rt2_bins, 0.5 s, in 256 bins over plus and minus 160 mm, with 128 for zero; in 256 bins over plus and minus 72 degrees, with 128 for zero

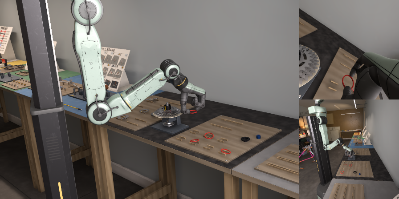R 505 43 108, 1 0 -100, 95 30 1, 19, tips 22 29 129, 23 82 131, 8 53 78, -13 50 70. Base. Camera -66 -1510 691, 22 93 -29, 96 -26 -8

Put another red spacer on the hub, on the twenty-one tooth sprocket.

0 87 208 152 128 128 128 247 128 128 128 128 128 128 128 128 128 128 128 128 128 128 128
